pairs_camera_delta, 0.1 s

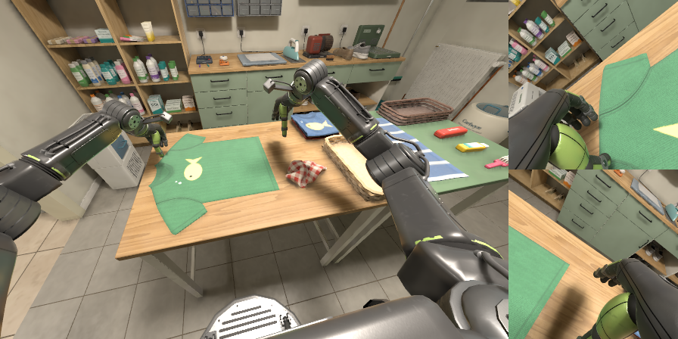R 95 -167 637, -6 71 70, -20 -70 69, 96, tips 15 -12 123, 21 106 124, 4 106 125, -13 107 122, -28 104 102. L -358 -81 663, 0 70 71, 21 70 -69, 50, tips 15 -15 124, 21 -79 125, 4 -79 125, -12 -80 122, -28 -82 109. Base. Head -12 45. Camera 470, 0 -70 -71

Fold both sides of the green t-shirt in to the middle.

R: position x=-33 y=-8 z=-7 rotation rx=+0.4 ry=+0.7 rz=-1.4 | L: position x=+0 y=+0 z=+0 grip=+1 thumb thumb_x=+0 thumb_y=+0 thumb_z=+0 index index_x=+0 index_y=+0 index_z=+0 middle middle_x=+0 middle_y=+0 middle_z=+0 ring ring_x=+0 ring_y=+0 ring_z=+0 | base forward=+0 left=+0 turn_left=+0.0
